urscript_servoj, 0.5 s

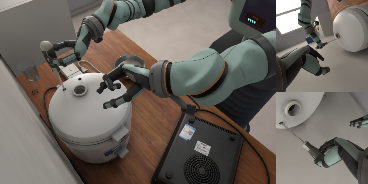R joints 59 43 -21 84 37 -43 -48, 742 -265 393, 90 -43 -8, 43 90 -2, 23, tips 13 20 105, 20 56 106, 6 56 106. L joints 127 24 -137 47 36 37 18, 723 -46 427, 85 -25 -47, 28 96 0, 15, tips 13 -20 104, 13 -59 105, 5 -37 62. Torso joints 242. Camera 834 185 778, -39 -45 -80, -76 65 1
servoj([1.0315, 0.7577, -0.3719, 1.4604, 0.6411, -0.7440, -0.8330]) # right
rq_move(181) # right
set_thumb([0.013, 0.020, 0.105]) # right
set_index([0.020, 0.056, 0.106]) # right
set_middle([0.006, 0.056, 0.106]) # right
servoj([2.2131, 0.4135, -2.3914, 0.8207, 0.6326, 0.6480, 0.3210]) # left
rq_move(206) # left
set_thumb([0.013, -0.020, 0.104]) # left
set_index([0.013, -0.059, 0.105]) # left
set_middle([0.005, -0.037, 0.062]) # left
set_torso([0.242])

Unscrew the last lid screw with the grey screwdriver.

servoj([1.1305, 0.9936, -0.6238, 1.2770, 1.8831, -0.4515, -1.9111]) # right
rq_move(228) # right
set_thumb([0.017, 0.038, 0.099]) # right
set_index([0.019, 0.046, 0.103]) # right
set_middle([0.005, 0.048, 0.102]) # right
servoj([2.2097, 0.4073, -2.3958, 0.8080, 0.6293, 0.6546, 0.3265]) # left
rq_move(207) # left
set_index([0.012, -0.059, 0.105]) # left
set_middle([0.005, -0.037, 0.063]) # left
